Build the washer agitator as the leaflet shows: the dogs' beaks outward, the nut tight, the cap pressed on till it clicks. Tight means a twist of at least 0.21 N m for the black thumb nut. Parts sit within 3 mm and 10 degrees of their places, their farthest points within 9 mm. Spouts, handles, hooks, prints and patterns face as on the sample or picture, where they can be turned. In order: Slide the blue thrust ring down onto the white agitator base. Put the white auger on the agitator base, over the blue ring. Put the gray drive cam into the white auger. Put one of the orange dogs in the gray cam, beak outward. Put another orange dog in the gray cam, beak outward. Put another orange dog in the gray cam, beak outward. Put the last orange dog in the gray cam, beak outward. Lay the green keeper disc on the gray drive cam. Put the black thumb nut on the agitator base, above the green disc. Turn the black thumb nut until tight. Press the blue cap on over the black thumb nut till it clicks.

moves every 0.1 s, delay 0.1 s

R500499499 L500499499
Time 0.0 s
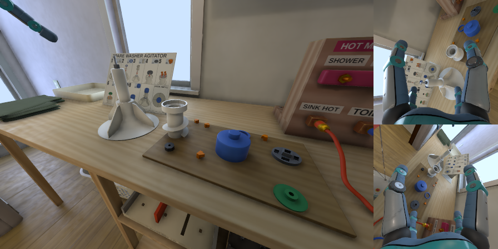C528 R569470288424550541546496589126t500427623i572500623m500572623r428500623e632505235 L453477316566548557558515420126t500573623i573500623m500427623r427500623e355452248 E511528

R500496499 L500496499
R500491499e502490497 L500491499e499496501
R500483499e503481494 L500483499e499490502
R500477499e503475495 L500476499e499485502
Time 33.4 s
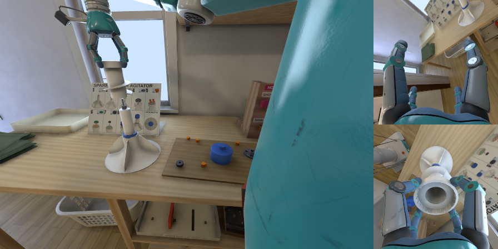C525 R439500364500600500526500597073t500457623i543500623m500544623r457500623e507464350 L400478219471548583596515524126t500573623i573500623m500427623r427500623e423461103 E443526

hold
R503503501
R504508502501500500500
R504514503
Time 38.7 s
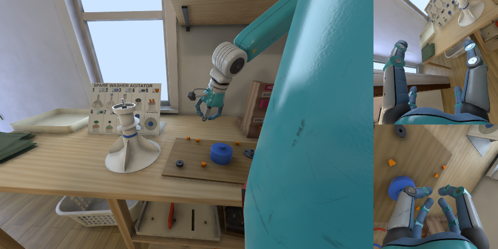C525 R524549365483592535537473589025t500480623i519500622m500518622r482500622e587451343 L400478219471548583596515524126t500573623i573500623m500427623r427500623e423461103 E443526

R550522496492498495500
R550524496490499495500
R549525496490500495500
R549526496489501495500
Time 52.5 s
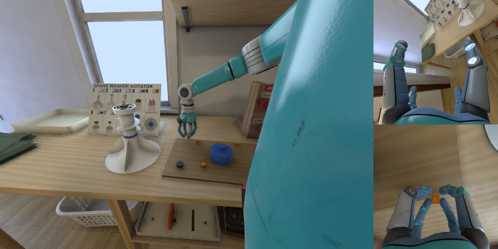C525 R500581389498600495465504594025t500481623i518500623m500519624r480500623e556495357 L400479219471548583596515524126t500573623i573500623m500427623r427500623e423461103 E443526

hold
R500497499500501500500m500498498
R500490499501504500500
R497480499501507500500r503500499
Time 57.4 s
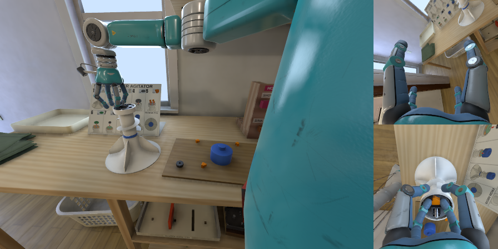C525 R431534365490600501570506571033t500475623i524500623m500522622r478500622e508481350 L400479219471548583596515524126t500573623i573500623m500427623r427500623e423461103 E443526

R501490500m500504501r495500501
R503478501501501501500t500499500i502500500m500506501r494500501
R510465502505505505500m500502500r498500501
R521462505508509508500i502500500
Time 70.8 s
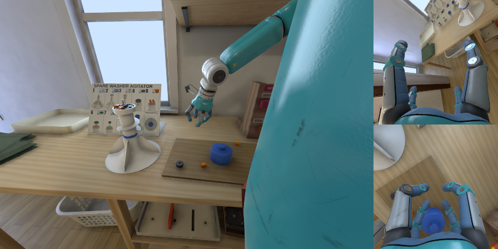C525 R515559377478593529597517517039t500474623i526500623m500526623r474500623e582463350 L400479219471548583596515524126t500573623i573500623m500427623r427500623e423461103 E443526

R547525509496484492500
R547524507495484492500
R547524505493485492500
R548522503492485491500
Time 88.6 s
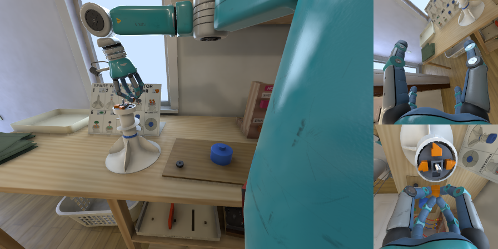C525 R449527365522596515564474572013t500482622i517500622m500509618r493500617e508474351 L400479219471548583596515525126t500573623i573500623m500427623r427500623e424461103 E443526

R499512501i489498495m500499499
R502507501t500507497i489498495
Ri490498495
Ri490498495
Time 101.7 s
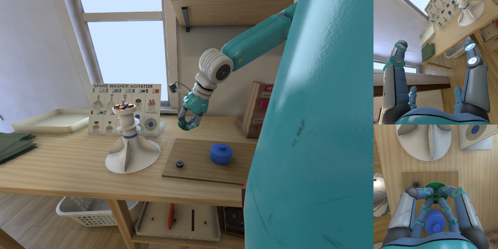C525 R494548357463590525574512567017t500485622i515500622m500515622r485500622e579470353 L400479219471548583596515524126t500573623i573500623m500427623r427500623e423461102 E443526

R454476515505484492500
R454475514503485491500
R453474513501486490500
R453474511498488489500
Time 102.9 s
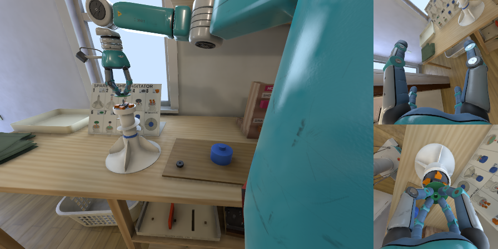C525 R440524365499600501539499592017t500485622i515500622m500515622r485500622e512478353 L400479219471548583596515524126t500573623i573500623m500427623r427500623e424461103 E443526

R500502501i497499499r502499499
Ri497499499r502499499
Ri497499499r502499499
Ri497499499r502499499
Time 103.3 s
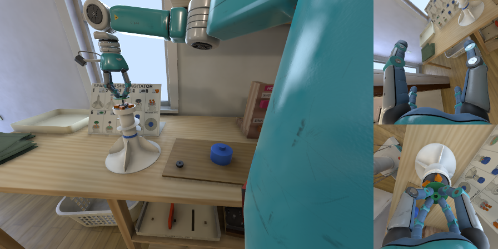C525 R440524365500600501539499592017t500485622i515500623m500515622r485500622e511479352 L400479219471548583596515524126t500573623i573500623m500427623r427500623e424461103 E443526

Rt500502500i497499499r502499499
R502499500i497499499r502499499
R502499499i497499499r502499499
Ri497499498r502499499
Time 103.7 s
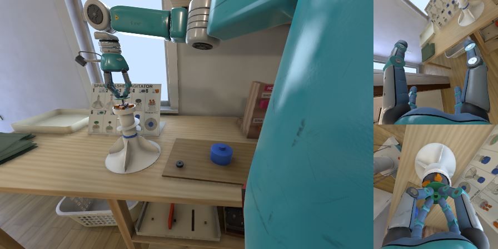C525 R440525365499600501539499592017t500485623i515500623m500515622r485500622e512479353 L400479219471548583596515524126t500573623i573500623m500427623r427500623e424461102 E443526

Ri497499498r502499499
Ri497499498r502499499
Rt500502499i497499499r502499499
R500499500499500500500i497498499r502498499
R500499501498500500500i498498499m499498499r502498499
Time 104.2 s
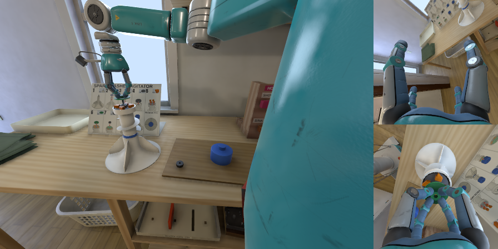C525 R440525365499600501539499592017t500485623i515500622m500515622r485500622e511479352 L400479219471548583596515524126t500573623i573500623m500427623r427500623e424461102 E443526

R500501501498500500500i497498499r502498499
R500504500i497498499m499497499r502498499
R501507499i497498499m499497499r502499499
R501509499i497498499m499497499r502498499
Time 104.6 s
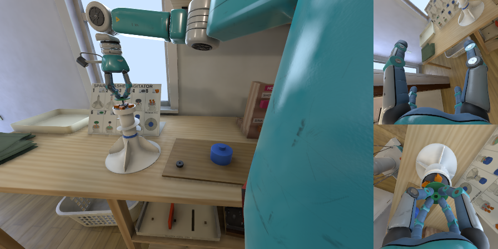C525 R440526365500600499539501592017t500485623i515500622m500515622r485500622e511480352 L400479219471548583596515524126t500573623i573500623m500427623r427500623e424461102 E443526

R501509500i497498499m499497499r502498499
R501509500i497498499m499497499r502498499
R501506500i497498499m499497499r502498499
Ri497498499m499497499r502498499
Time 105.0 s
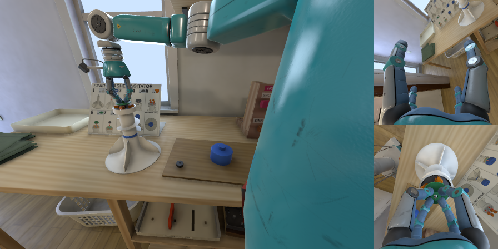C525 R440531365500600499539501592017t500485623i515500623m500515622r485500622e511482352 L400479219471548583596515524126t500573623i573500623m500427623r427500623e424461102 E443526

Ri497498499m499497499r502498499
Ri498498499m499497499r502498499
Ri498498499m499498499r502498500
Ri498498499m499498499r502498500
Ri498498499m499498499r502498499
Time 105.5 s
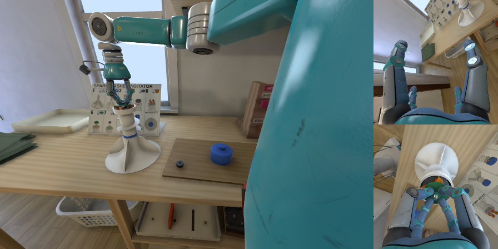C525 R440531365500600499539501592017t500485623i515500622m500515622r485500622e511482352 L400479219471548583596515524126t500573623i573500623m500427623r427500623e423461103 E443526

R500499499i498498499m499497499r502498499
Ri498498499m499497499r502498499
Ri497498499m499497499r502498499
Ri497498499m499498499r502498499
Ri497498499m499498499r502498499
Ri498499499m499498499r502499499
Rt500501500i499500500m500499500r501500500
Rt500499500i501500500m500501500r499500500
Rt500498500i503500500m500502500r498500500
Rt500496500i504500500m500504500r496500500
hold
Rm500503500r498500500
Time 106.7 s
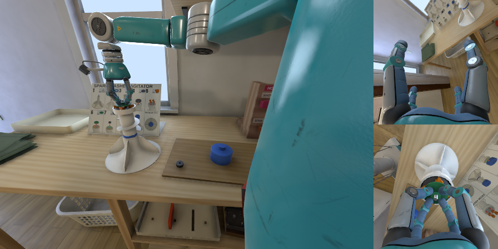C525 R440531365500600499539501592022t500482623i518500622m500517622r482500622e511482352 L400479219471548583596515524126t500573623i573500623m500427623r427500623e424461102 E443526

Ri502500500m500503500
R500498500m500501500
R500491500
R502482498500500501500t500496500i504500500m500503500r496500500
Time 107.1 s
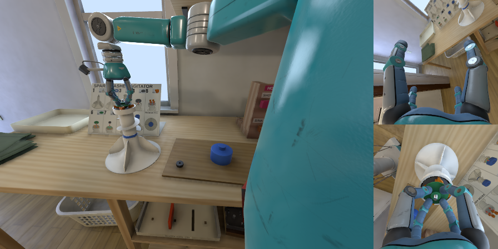C525 R440530365500600499539501592026t500481623i520500622m500520622r481500622e511481352 L400479219471548583596515524126t500573623i573500623m500427623r427500623e424461102 E443526

R513478492502498506500t500495500m500504500
R526481486504496511500i504500501m500504501r495500501
R539493485505496514500
R545507486506496515500
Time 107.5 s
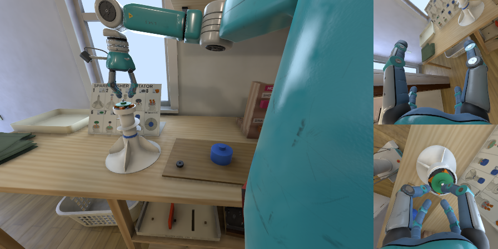C525 R449524361486599504535502594034t500476623i524500623m500524623r477500623e529480358 L400479219471548583596515524126t500573623i573500623m500427623r427500623e423461102 E443526

R545520487507497514500
R543527487508498512500
R540532487507500508500
R537535488506501505500
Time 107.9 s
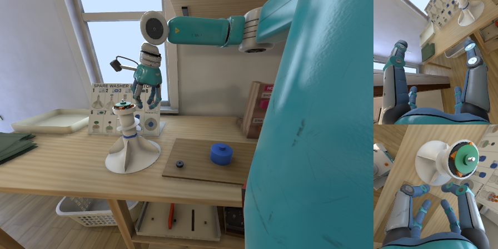C525 R467535356469594514533497594035t500476623i524500623m500524623r476500623e555481359 L400479219471548583596515524126t500573623i573500623m500427623r427500623e423461103 E443526

R534538488505502502500
R532539488503503499500
R529541487501503495500
R527542487498503492500
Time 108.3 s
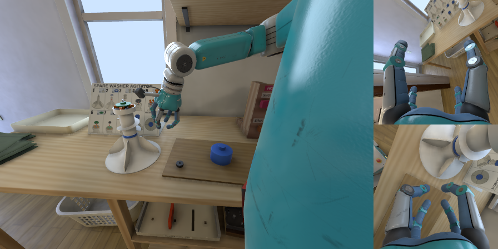C525 R481552351471594520537492593035t500476623i524500623m500524623r476500623e565484357 L400479219471548583596515524126t500573623i573500623m500427623r427500623e423461103 E443526

R524543487495501489500
R521545487493500487500
R516544489491498486500
R512542491490497486500
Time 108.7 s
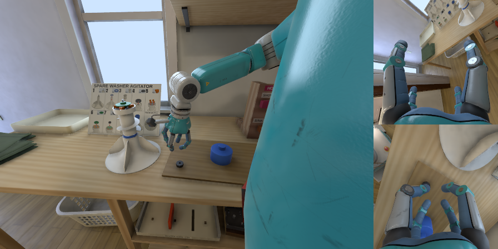C525 R490572345488599510535495593035t500476623i524500623m500524623r476500623e563494356 L400479219471548583596515524126t500573623i573500623m500427623r427500623e423461103 E443526

R507532495491498489500
R503522497493498492500
R501511499
R500503500499500499500
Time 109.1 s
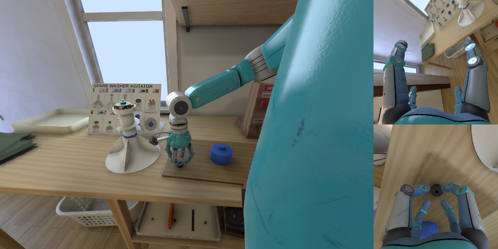C525 R492583344500600500532500595035t500476623i524500623m500524623r476500623e558500355 L400479219471548583596515524126t500573623i573500623m500427623r427500623e423461102 E443526

hold
hold
R501504501
R501510502
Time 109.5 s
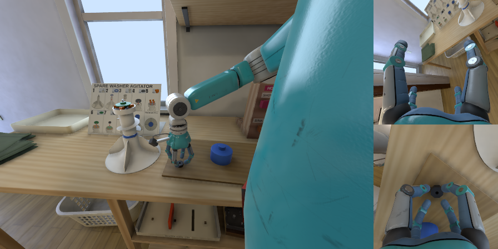C525 R492584344500600500533500595035t500476623i524500623m500524623r476500623e558501355 L400479219471548583596515524126t500573623i573500623m500427623r427500623e423461103 E443526

R501512502
R501510501
hold
R501501500
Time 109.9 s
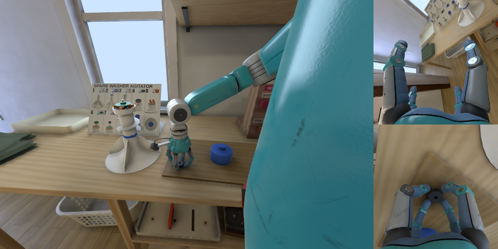C525 R493588344500600500533500595035t500476623i524500623m500524623r476500623e557503355 L400479219471548583596515524126t500573623i573500623m500427623r427500623e423461102 E443526

hold
Rt500508500i495500500m500495500r505500500
Rt500510500
Rt500504500i495500500m500495500r505500500
Rt500502500i494500500r505500500
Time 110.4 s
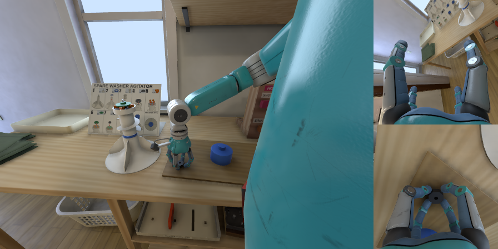C525 R493588345500600500533500595025t500483623i521500623m500521623r480500623e557503355 L400479219471548583596515524126t500573623i573500623m500427623r427500623e423461103 E443526

Rt500499500i499500500m500499500r505500500
Rt500503499i496500498m500495498r504500498
Rt500508496i488500494m500487494r510500494
Rt500513493i481500490m500481490r517500490
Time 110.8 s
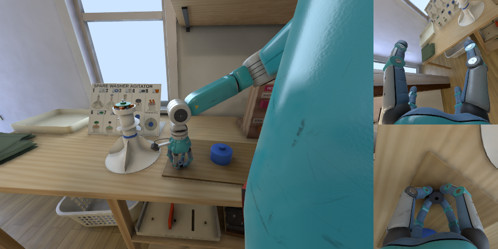C525 R493588345500600500533500595024t500483623i519500623m500520623r482500623e557503355 L400479219471548583596515524126t500573623i573500623m500427623r427500623e423461103 E443526

R500496499t500514493i480500489m500480489r518500490
R500491499m500480490
R500486500
R500486500i481500490
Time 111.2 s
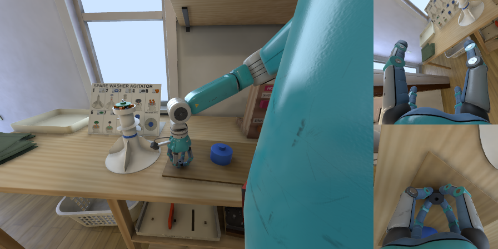C525 R493585344500600500533500595022t500484622i518500623m500519623r483500622e558502355 L400479219471548583596515524126t500573623i573500623m500427623r427500623e423461103 E443526

R500489500
hold
R500497500
hold
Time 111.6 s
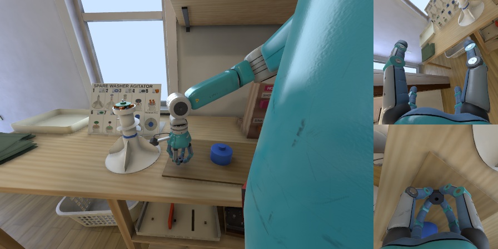C525 R493583345500600500533500595022t500484622i518500623m500519623r483500622e558500355 L400479219471548583596515524126t500573623i573500623m500427623r427500623e423461103 E443526

hold
R499490500502501503500
R498479500504501506500
R494466503507500510500
R488456505509500512500
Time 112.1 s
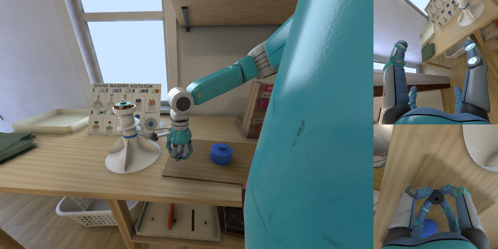C525 R491575345492599506533497594022t500484622i518500623m500519623r483500622e562495356 L400479219471548583596515524126t500573623i573500623m500427623r427500623e423461102 E443526

R480452507510500513500
R474453508510499511500
R470455508508499508500
R468455508506499505500
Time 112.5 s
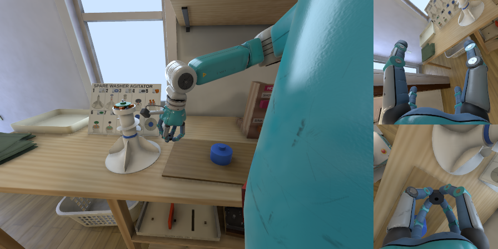C525 R480555349476595519534490594022t500484622i518500623m500519623r483500622e561488358 L400479219471548583596515524126t500573623i573500623m500427623r427500623e423461103 E443526

R467456508504499501500
R467457508502499498500
R465457510499499495500
R464459511496499493500
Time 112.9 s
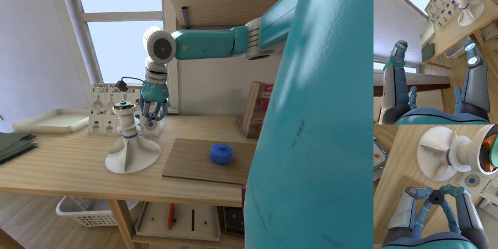C525 R466537353477595522532486594022t500484622i518500623m500519623r483500622e548484360 L400479219471548583596515524126t500573623i573500623m500427623r427500623e423461103 E443526

R461463514493500491500
R460469516491501490500
R460479519490501490500
R462488521490501491500
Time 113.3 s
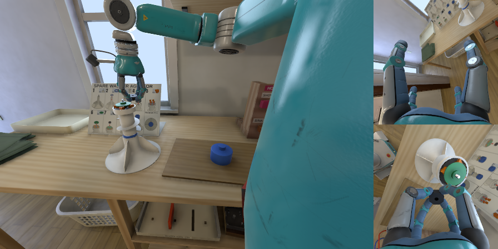C525 R449524359491599509531494595022t500484622i518500623m500519623r483500622e525481357 L400479219471548583596515524126t500573623i573500623m500427623r427500623e424461103 E443526

R471498517492502493500
R483505511494502495500
R493506506
hold
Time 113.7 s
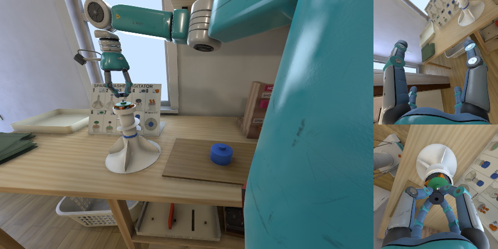C525 R440525364499600500532500595022t500484622i518500623m500519623r483500622e512480352 L400479219471548583596515524126t500573623i573500623m500427623r427500623e424461102 E443526

R501500501
hold
hold
hold
R500500500
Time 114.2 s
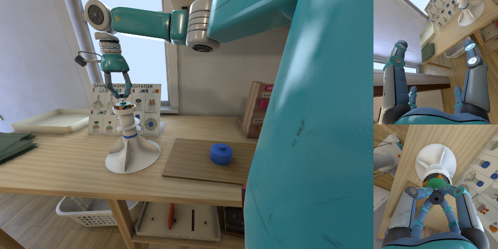C525 R440525365499600500532500595022t500484622i518500623m500519623r483500622e512480352 L400479219471548583596515524126t500573623i573500623m500427623r427500623e424461102 E443526

R500501500
R501503500
R501504500
R501504500
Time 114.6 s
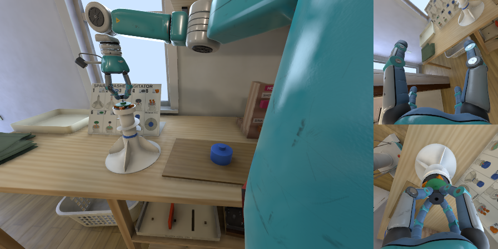C525 R440527365499600501533500595022t500484622i518500623m500519623r483500622e512481352 L400479219471548583596515524126t500573623i573500623m500427623r427500623e424461102 E443526

R501504500
R501503500
hold
Rm501481490
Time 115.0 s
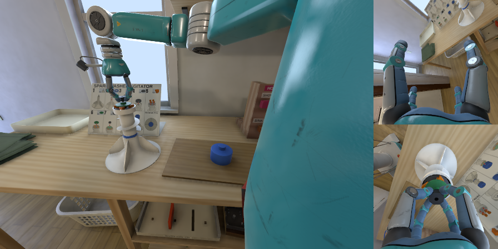C525 R440528365499600500532500595022t500484623i518500622m500519623r483500622e512482352 L400479219471548583596515524126t500573623i573500623m500427623r427500623e423461103 E443526

Rm501481490
R500500500500501500500t500517491i476499487m501476487r522499488
R500502500500508500500t500526482i465500473m501464474r534500475
R500503500500518500500t500531476i459500464m501459465r539500466
R501504500500533500500m501459464r539500465
R501503500499547500500m501459464
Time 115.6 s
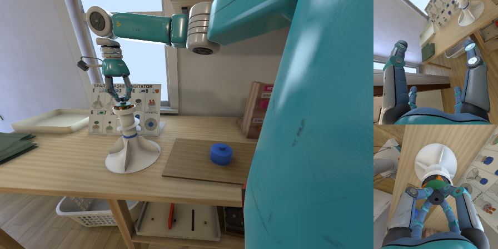C525 R440528365499600501549500587021t500485622i518500622m500519622r484500622e512482353 L400479219471548583596515524126t500573623i573500623m500427623r427500623e423461103 E443526

R501503500499555500500m501459464r539500466
R501503500499556499500
R501503500499555499500
R502503500500556499500
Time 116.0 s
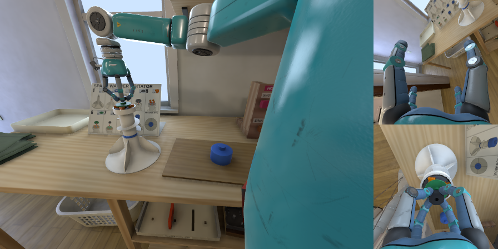C525 R440528365499600500596501527020t500485622i518500622m500518622r484500621e511483352 L400479219471548583596515524126t500573623i573500623m500427623r427500623e423461103 E443526

R502503500500556500500
R502503499499556500500
R502503499499556500500
R502503499499556499500
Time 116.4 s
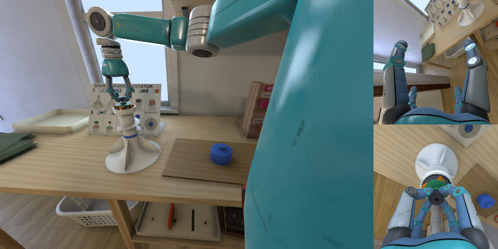C525 R440528365498600501586502449020t500485622i518500622m500518622r484500621e511484352 L400479219471548583596515524126t500573623i573500623m500427623r427500623e424461103 E443526

R502503499499555499500
R502503498499556499500
R502503498499556500500
R502503498499556500500
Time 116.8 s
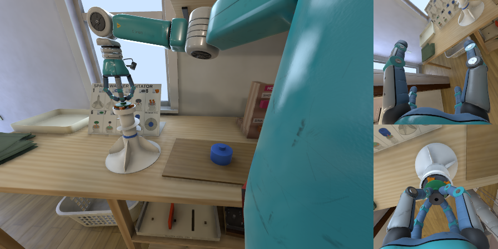C525 R440528366499600501522501402020t500485622i518500622m500518622r484500621e511485352 L400479219471548583596515524126t500573623i573500623m500427623r427500623e423461102 E443526

R502503498499556499500e499509498
R501503498499555499500
R501503498499555500500
R501503497499556500500
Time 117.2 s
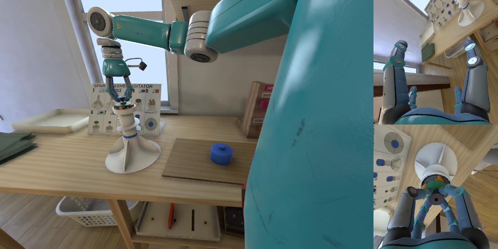C525 R440528366499600501445500417020t500485622i517500622m500518622r484500621e511487351 L400479219471548583596515524126t500573623i573500623m500427623r427500623e423461103 E443526

R500503498499556499500
R500503498499552499500
R500503498500533500500
hold
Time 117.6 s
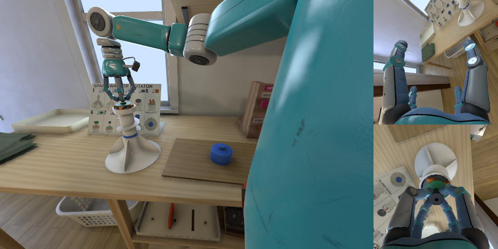C525 R440528366499600500403499477020t500485622i517500622m500518622r484500621e510489351 L400479219471548583596515524126t500573623i573500623m500427623r427500623e423461103 E443526

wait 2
Rt500517490i476500486m501475486r523500486
Rt500501500i499500500m500499500r501500500
Rt500499500i501500500m500501500r499500500
Rt500498500i502500500m500502500r498500500
Rt500497500i503500500m500503500r497500500
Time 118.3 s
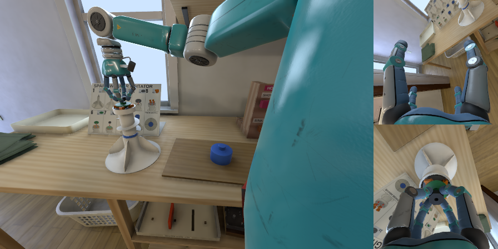C525 R440528365499600501402499482025t500482623i519500622m500520623r481500622e510489351 L400479219471548583596515524126t500573623i573500623m500427623r427500623e423461103 E443526

hold
hold
Rt500497500i502500500r498500500
Rt500497500m500501500r498500500
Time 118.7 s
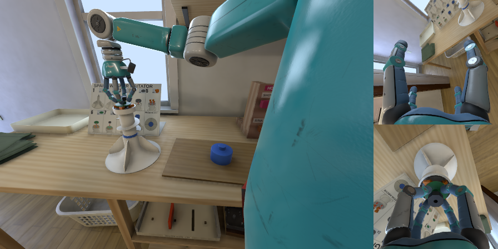C525 R440529365499600500402499482030t500479623i522500622m500523623r479500622e510489351 L400479219471548583596515524126t500573623i573500623m500427623r427500623e423461103 E443526

Rt500497500i502500500m500501500r498500500
R500497500500496500500t500495501i505500501m500504501r495500501
R500494500500488500500
R501493501500475500500
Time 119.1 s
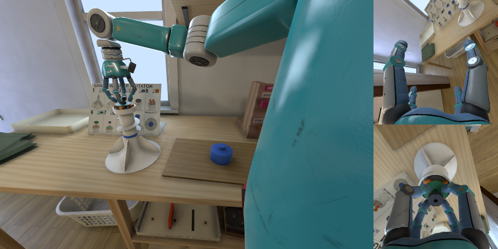C525 R440528365499600500403499474038t500474623i526500623m500525623r475500623e510488351 L400479219471548583596515524126t500573623i573500623m500427623r427500623e424461102 E443526

R501496501500459500500m500502500
R501498500500449500500
R500499500500445500500r499500500
R500498499500445501500
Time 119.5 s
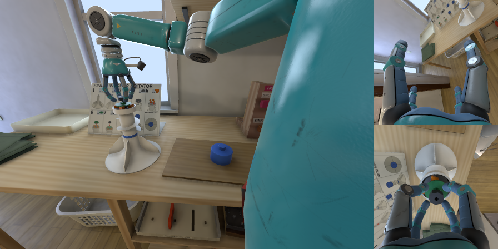C525 R440528366499600500442500419041t500473624i527500623m500527623r473500623e510486351 L400479219471548583596515524126t500573623i573500623m500427623r427500623e423461102 E443526

R501498499500445501500
R501499499501444500500e501500500
R501499500501444500500
R500499499500444500500
